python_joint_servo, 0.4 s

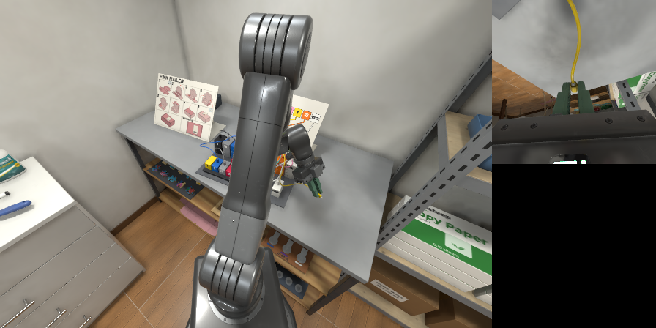R joints 28 36 108 -39 58 -30, 311 -323 104, -44 -37 -82, 53 -84 10, 11. Torso joints 427. Base. Head -7 44. Camera -87 -11 672, 71 -8 -70, -12 -99 0
arm.servo_j([0.481, 0.633, 1.879, -0.683, 1.009, -0.524])
arm.gripper.move(0.011)
torso.move(0.427)
base.move(0.000, 0.000, 0.000)
head.move(-0.120, 0.774)

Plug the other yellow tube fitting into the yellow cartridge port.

arm.servo_j([0.336, 0.252, 1.998, -0.683, 1.014, -0.529])
arm.gripper.move(0.000)
